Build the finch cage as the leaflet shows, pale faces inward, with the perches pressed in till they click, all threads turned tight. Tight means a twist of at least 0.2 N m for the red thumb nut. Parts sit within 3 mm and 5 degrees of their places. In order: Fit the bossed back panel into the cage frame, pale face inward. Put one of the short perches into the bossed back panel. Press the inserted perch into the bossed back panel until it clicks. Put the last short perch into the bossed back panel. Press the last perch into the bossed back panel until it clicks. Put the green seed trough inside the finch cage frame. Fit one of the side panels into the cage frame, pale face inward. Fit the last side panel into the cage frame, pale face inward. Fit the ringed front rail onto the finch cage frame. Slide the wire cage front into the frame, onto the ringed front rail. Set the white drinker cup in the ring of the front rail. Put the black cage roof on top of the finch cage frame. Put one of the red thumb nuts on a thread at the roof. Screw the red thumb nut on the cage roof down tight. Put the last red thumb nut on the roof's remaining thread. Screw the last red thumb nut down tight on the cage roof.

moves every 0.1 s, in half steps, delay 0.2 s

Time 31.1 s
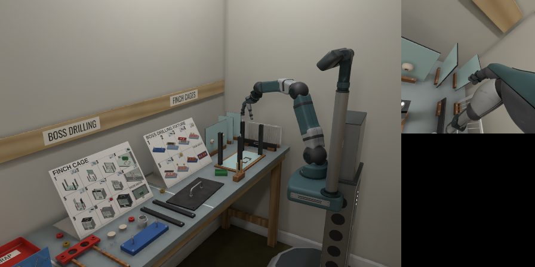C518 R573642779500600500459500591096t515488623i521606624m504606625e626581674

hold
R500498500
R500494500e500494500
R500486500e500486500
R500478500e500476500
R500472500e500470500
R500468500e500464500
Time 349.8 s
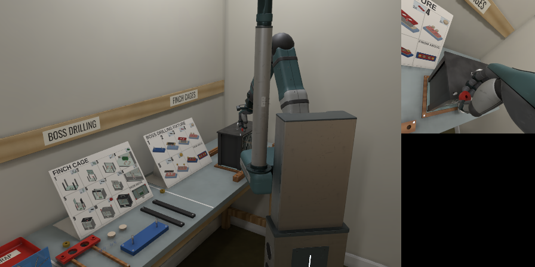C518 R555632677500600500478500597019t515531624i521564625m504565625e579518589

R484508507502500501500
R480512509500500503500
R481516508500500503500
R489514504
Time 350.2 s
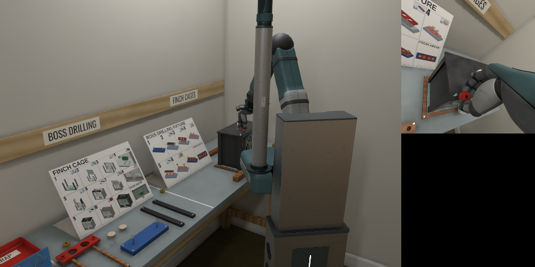C518 R554633678500600500478499597019t515531624i521564625m504565625e578518590

R496510502
R500508500
R500508500t502510498i500492498m500496499
R500506500
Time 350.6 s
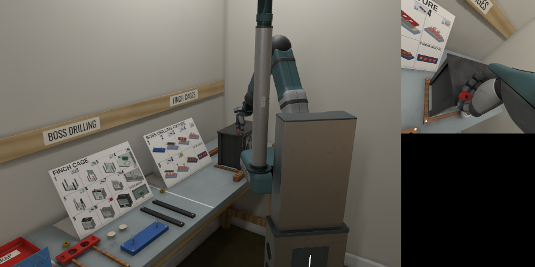C518 R551636679498600501478499597019t515531624i521564625m504565625e577520592

hold
hold
hold
hold
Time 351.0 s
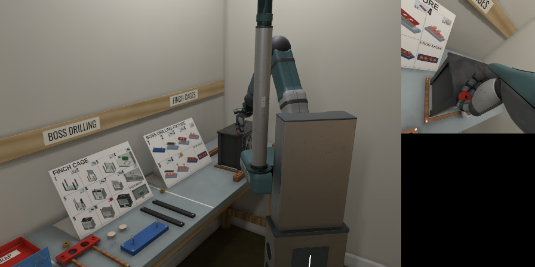C518 R551637679498600501478499597019t516531624i522564625m504565625e577521593

hold
hold
R503500500
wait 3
R501502498
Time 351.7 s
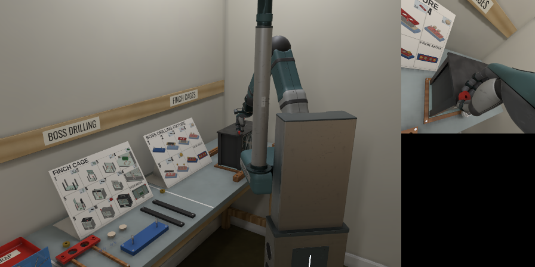C518 R551637679498600501478499597019t516531624i522564625m504565625e577521593

R500504500
R500506500
hold
hold
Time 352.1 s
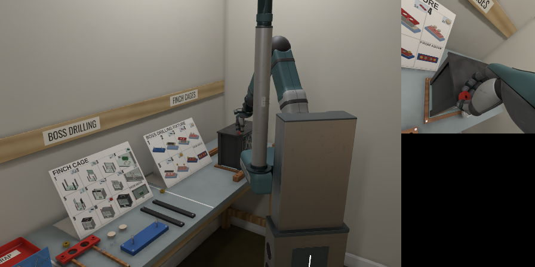C518 R551638679498600501478499597018t516531624i522564625m504565625e577521593

R501502498
Rt500508498i499494498m500497499
Rt500503500i500498500m500499500
Rt500499500i500501500m500501500
Rt500497500i500503500m500503500
Rt500495500i500505500m500505500
Rt499488500i500511500m500511500
Rt499490500i499509500m500507500
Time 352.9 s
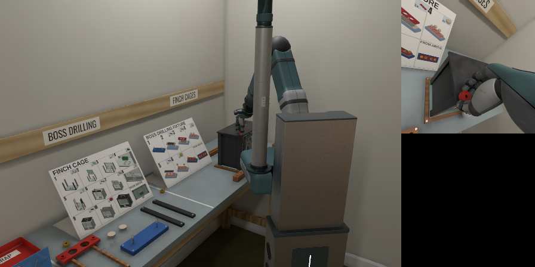C518 R551638679498600501478499597023t516529624i522567625m504567625e577521593

Ri499504500
Rt500498500
hold
hold
hold
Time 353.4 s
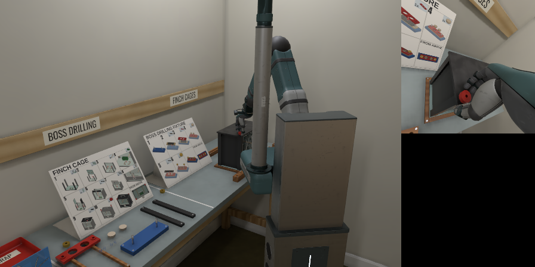C518 R551638679498600501478499597042t515518625i521575625m504575625e577521593

R502474501500496497500t500513500i500488500m500488500
R503452500498488490500
R505460497493466474500t500513500i500487500m500488500
R508482496486442457500t500504499i500496499m500499500
R509492502482424449500t501518494i499488496m500494498
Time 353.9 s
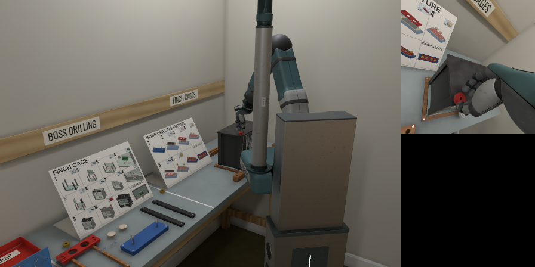C518 R552632679504600500471501596021t515529625i521565626m504565625e577519591

R510492503481414448500t500504498i500496499m500498499
R510492503478408451500t502517493i499488496m500493497
R507494504476404457500t503525487i499482492m501490496
R505494507477402462500t500496502i500502501m500501501
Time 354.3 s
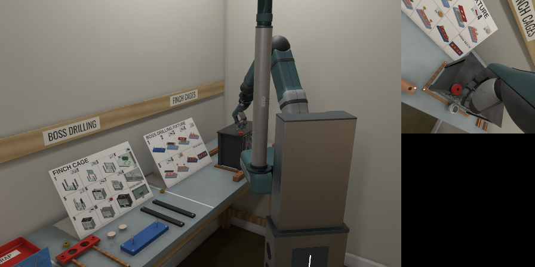C518 R555630679540592500430530564002t516541622i521556624m504560624e576520592

R505494507474402468500t500490504i500504502
R504496508473402473500t500489504i499505502m500505503
R501498508474400478500t500502500i499498499m500499500
R497502510479398485500t500503500i500498500m500499500
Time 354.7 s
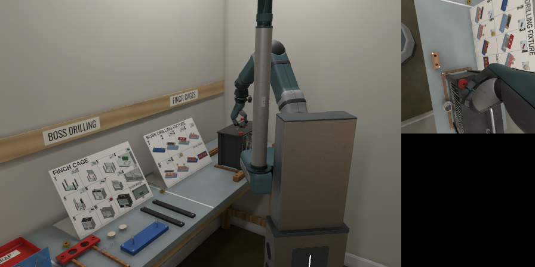C518 R557628681556580521418557499003t516539622i521556624m504559624e573525599

R495506509486396491500t501513496i499492497m500496498
R494508508493396496500t502520491i499487494m500494497
R492508506498398499500t500498501i500501501m500501501
R492508506500408500500t500495502i501502501m500503502
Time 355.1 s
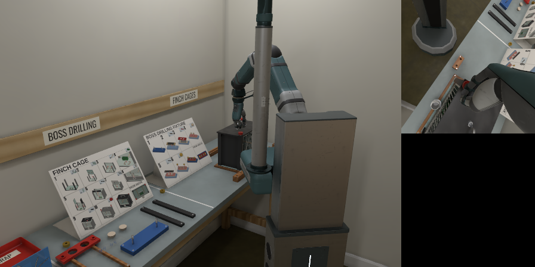C518 R555628684538580547450561438000t516544622i520554624m504557624e571530603

R492508504500424500500t500494502i501502501
R496510502500450500500t500494502i500502501m500500501
R497516500500472500500i500502501
R499520502
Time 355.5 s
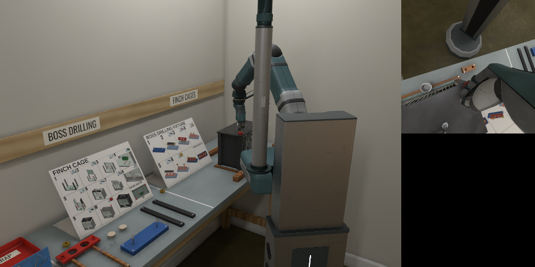C518 R552630685504580560495560420002t515540623i521556625m504558625e571529603

R499520502
R500512500500500500500
Rm500502501
Rm500504501
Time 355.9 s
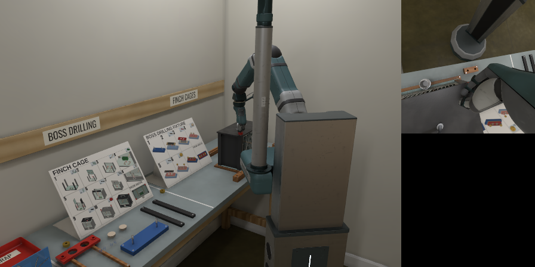C518 R552634685499580560501560420004t515537624i521557626m504555624e571530604

hold
R502504501500508500500m499505502
R506504499500550500500m499506503
R510504498500596500500m499507503
R509506495500618500500
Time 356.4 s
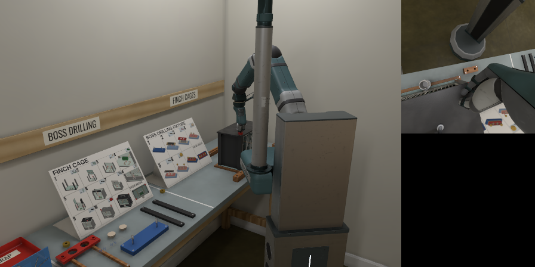C518 R552634685502580560497560420004t515537624i521557626m504554624e571530604

R509508495502622501500m500506502
R509508492502624501500m500506502
R508508491500624500500
R505508491500624500500m500506502
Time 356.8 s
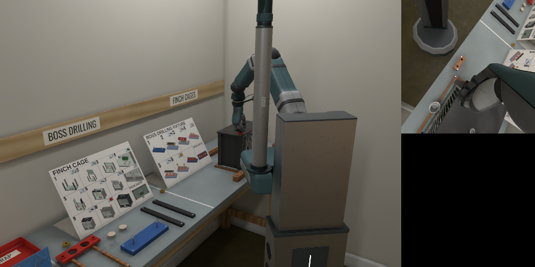C518 R556633683546580539439560449005t515537624i521557626m504556625e570532605

R503508490500624500500m500507503
R502508491500624500500
R500508490500624500500
R496508492499624502500m499507502
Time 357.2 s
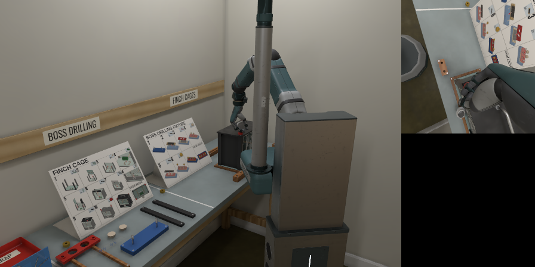C518 R556633678559580489421560515005t515537624i521557626m504557625e571534607

R494508492497624500500
R492508494497624500500
R491508495497624500500
R491508498499624502500
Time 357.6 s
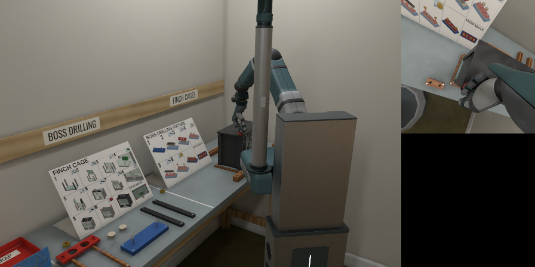C518 R553633675529580448462560571005t515537624i521557626m504557625e572534608

R489508501499624502500
R489508504497624500500m499508503
R491508505497624500500
R492508506497624500500
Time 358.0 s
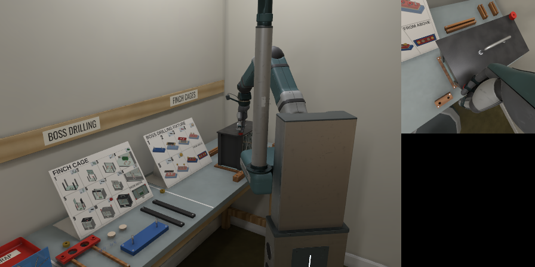C518 R549633676477581445530559575005t515537624i521557626m504557625e574531606

R494508508497624500500
R495508509497624500500
R497508510500624500500
R500508513500624500500m500507503
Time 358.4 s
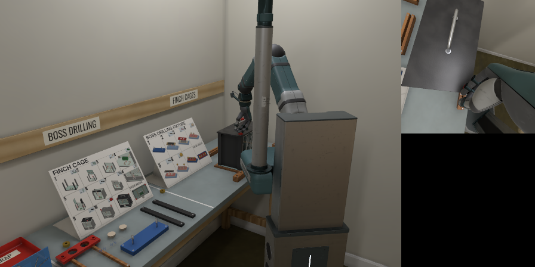C518 R547633679442580483576560524006t515537624i521557626m504557625e574529604

R503510513500624500500
R505510512500622500500
R505508512500614500500
R502500510500574500500
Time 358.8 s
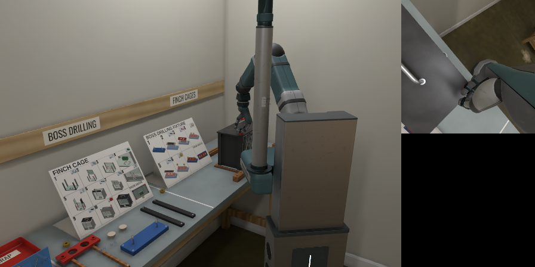C518 R548633683450580534566560456006t515536624i521557626m504558626e573528602

R501490506500522500500m500505502
R496490502502458501500m500503501
R494492495502408501500m501498499
R495496491502384501500m500495498
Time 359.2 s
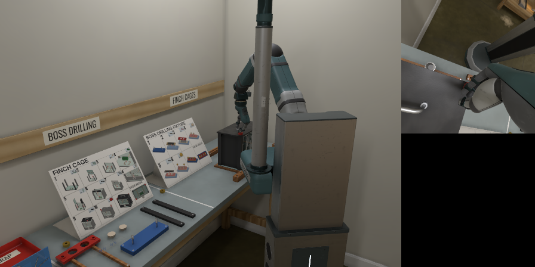C518 R549632685466580549546560434009t515536624i521557626m504563628e572529602

R493500489500380500500m500495498
R495500488500378500500
R496500486500378500500m500498499
R500500487500378500500
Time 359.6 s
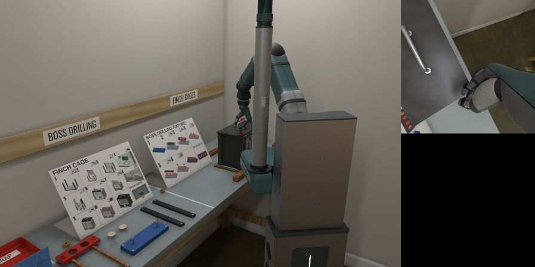C518 R546631681440580508579560489007t515536624i521557626m504559626e574528602

R505500488500380500500
R507500488500380500500
R509500489502378501500
R510500490500378500500
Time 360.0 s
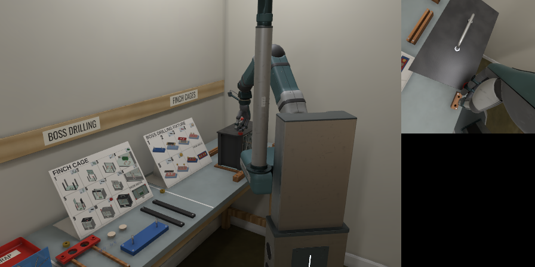C518 R547631677456580459559560554006t515536624i521557626m504558625e574529604

R512500495500378500500
R513500497500380500500
R513500500500378500500
R513500503500378500500
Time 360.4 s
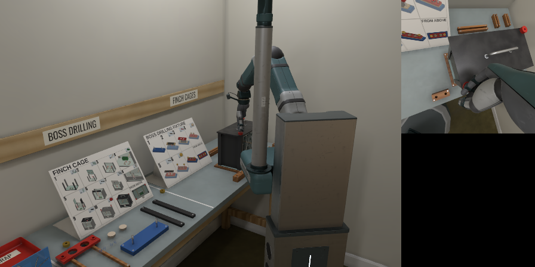C518 R551631674504580440495560580006t515536624i521557626m504558625e574531606

R512500507500380500500
R511500509500378500500
R510500510500378500500
R505500512500380500500
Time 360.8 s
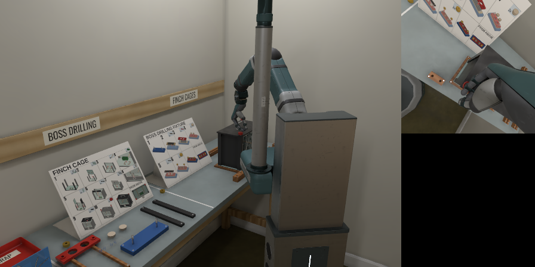C518 R556631676549580465435560547006t515536624i521557626m504558625e572533607

R503500513500380500500
R500500513500378500500
R497500513500378500500
R494500511500378500500
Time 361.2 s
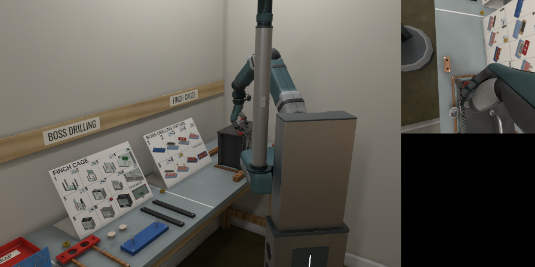C518 R557632681558580516423560479006t515536624i521557626m504558625e571533606

R492500509500380500500
R490498510500380500500
R489502507500386500500
R492512504500428500500
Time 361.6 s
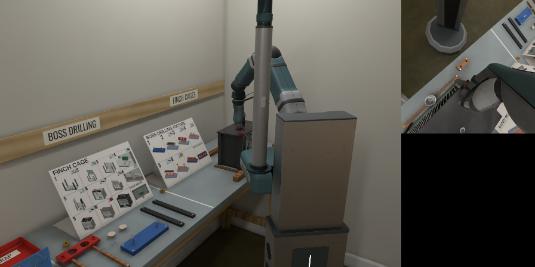C518 R554631685524580555467560427006t515536624i521557626m504558625e571530604

R497522500500472500500
hold
R500508500
Rm500503502
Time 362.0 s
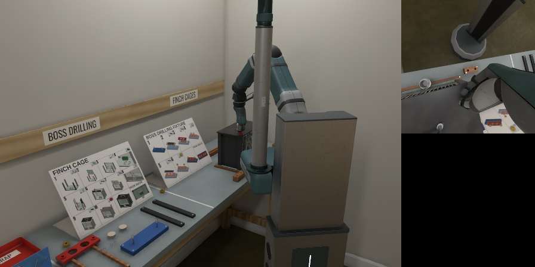C518 R552634685499580560502560420005t515536624i521557626m504555624e571530603

Rm500504502
R502504501500510500500m500505502
R506504499500550500500m500506502
R511506499500594500500m500506502
R511506496500618500500m500507502
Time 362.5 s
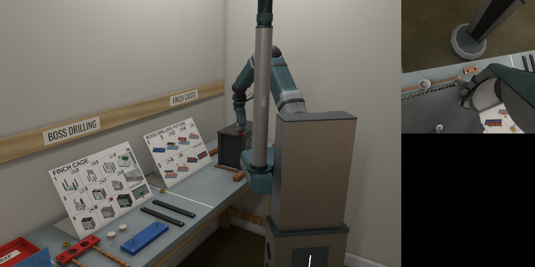C518 R552634685500580560500560420004t515536624i521557626m504554624e571530604

R512506495500624500500
R511506493500626500500m500507503
R509508492500624500500
R506508489500624500500
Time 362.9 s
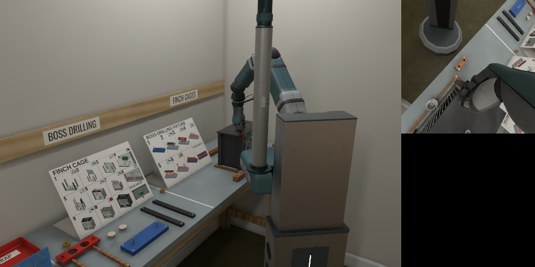C518 R555634683541580544445560442005t515536624i521557626m504556624e570532605

R503508490500624500500
R500508490500624500500
R498508490500624500500
R496508492500624500500m499505502
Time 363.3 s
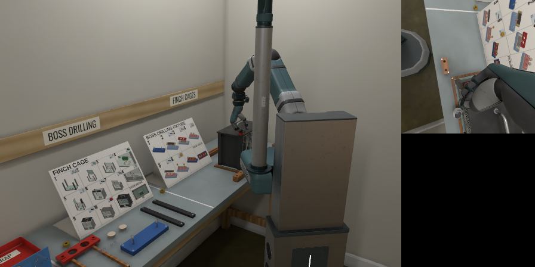C518 R557634679560580496420560506006t515536624i521557626m505557625e571534608

R494508492499624502500
R492508494497624500500
R491508495497626500500m499506502
R490508500497624500500
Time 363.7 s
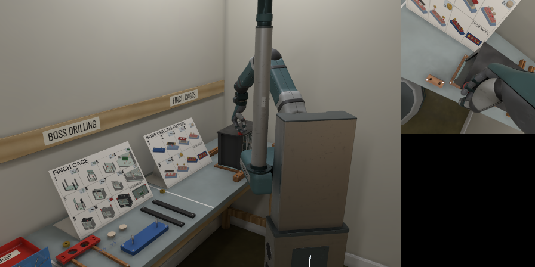C518 R554634675535581452454559566006t515536624i521557626m504557625e572534608

R489508501499624502500
R490508502499624502500m499507503
R491508505497624500500
R492508506497624500500
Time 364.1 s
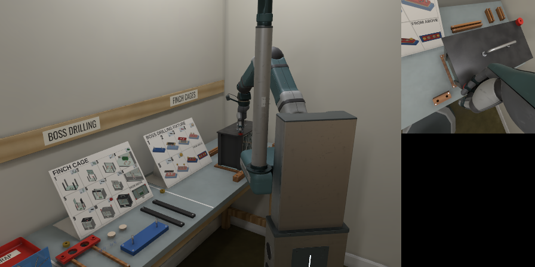C518 R549634675483581443522559578005t515536624i521557626m504556625e574532606

R492508509497624500500
R495508512497624500500
R498508512499624502500m500507502
R500508513500624500500
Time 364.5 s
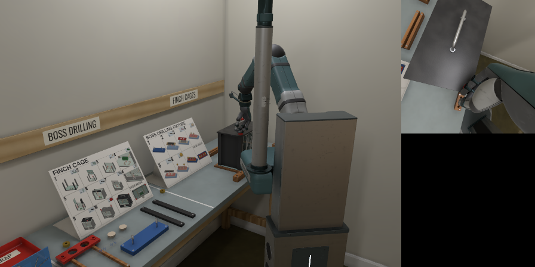C518 R547634678445580477573560532006t515536624i521557626m504557626e574529604

R503508513500624500500
R505510512500624500500
R507508511500616500500m501506502
R504498508500574500500
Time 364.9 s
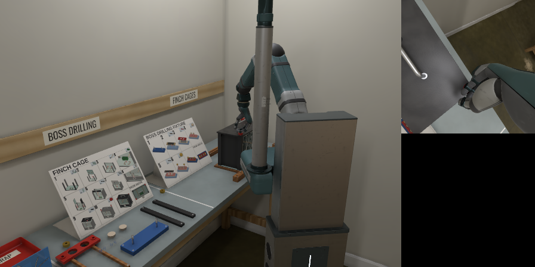C518 R547633683447580528571560463006t515536624i521557626m504558626e573528602

R501490506500522500500m501505502
R496490502502458501500
R495492496502408501500m500498500
R494496492500384500500m499495498
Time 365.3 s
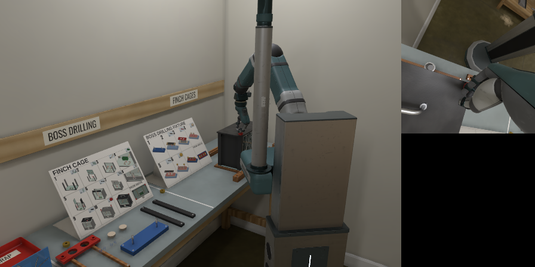C518 R549633685468580550543560432008t515536624i521557626m504562627e572529602

R493500489500380500500
R495500488500380500500
R496500486500378500500
R501500486500378500500m500499500
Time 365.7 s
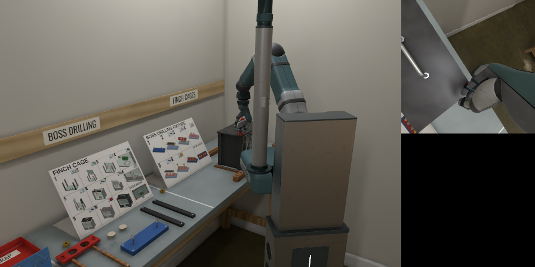C518 R547632682442580515577560480007t515536624i521557626m504559626e574528602

R503500487500378500500
R506500489502378501500
R509500489502378501500
R512500492500380500500
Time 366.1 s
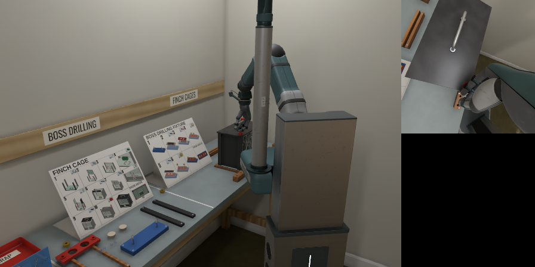C518 R547632677452580464564560547006t515536624i521557626m504558626e574529604

R512500495500378500500
R513500497500378500500
R513500500500378500500
R513500503500380500500
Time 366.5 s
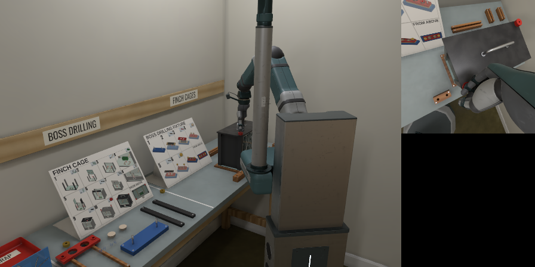C518 R551632674497580440504560580006t515536624i521557626m504557626e574532606

R512500507500380500500
R511500509500378500500
R508500509500378500500
R505500512500380500500
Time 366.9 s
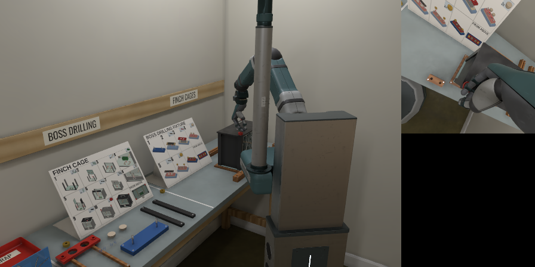C518 R555632676545580460440560553006t515536624i521557626m504557626e572533607

R503500513500380500500
R500500513500378500500
R497500513500378500500
R495498512500380500500
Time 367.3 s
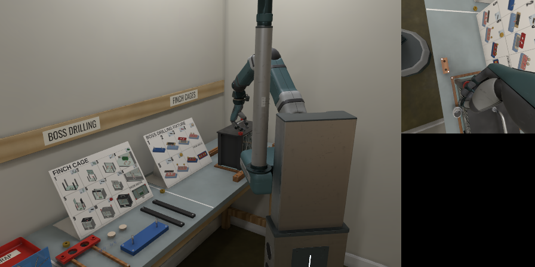C518 R557632680559580510421560488006t515536624i521557626m504557626e571533606

R492500509498380499500
R489500507500378500500
R488502505500386500500
R492512504500428500500
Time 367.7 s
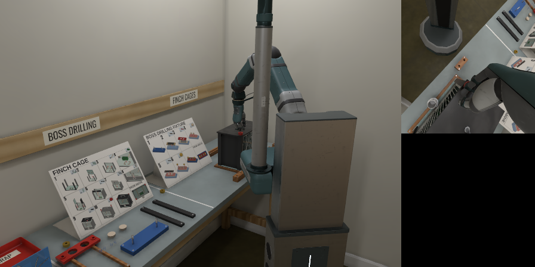C518 R555632684530580552459560431006t515536624i521557626m504557626e571531604

R497520503
R502516501500496500500
R500508500
Rm500503501
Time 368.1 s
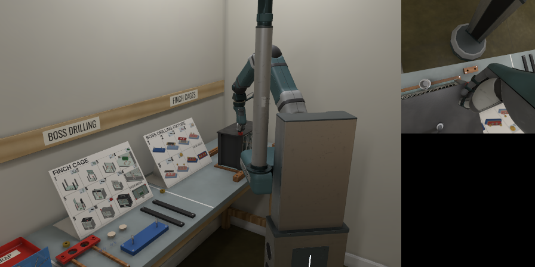C518 R552634686499580560501560420005t515536624i521557626m504556625e571530604

Rm500504501
R502504501500508500500m500505502
R506504499500550500500m500506502
R511506499500596500500m500507503
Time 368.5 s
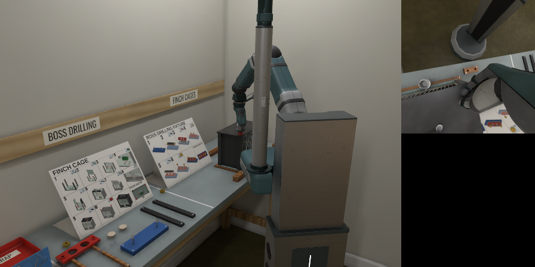C518 R552634685499580560501560420004t515536624i521557626m504554624e571530604

R511506496500618500500
R512506495500622500500m500507503
R509508492500624500500
R510508490500626500500
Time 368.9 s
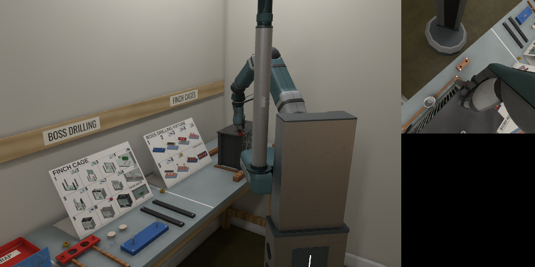C518 R555634684536580548452560436005t515536624i521557626m504556625e570532605

R506508489500624500500m500507502
R503508490500624500500
R500508490500624500500
R499508489500624500500
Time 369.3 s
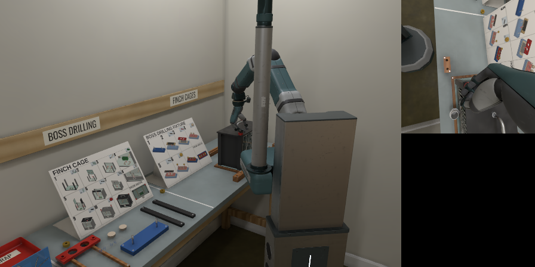C518 R557634680560580503420560497005t515536624i521557626m504557625e570534607

R495508491500624500500
R494508492499624502500m499507503
R491508495497624500500
R490508497497624500500
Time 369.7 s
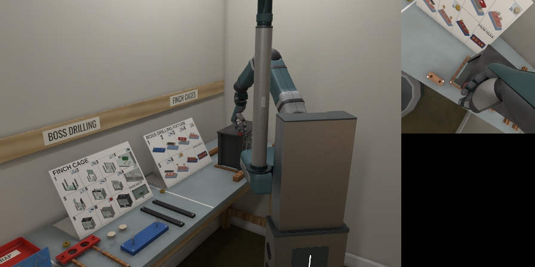C518 R554634676540581456447559561006t515536624i521557626m505557625e572534608

R490508500497624500500
R490508500497626500500
R490508502497626500500
R491508505497624500500m499507503
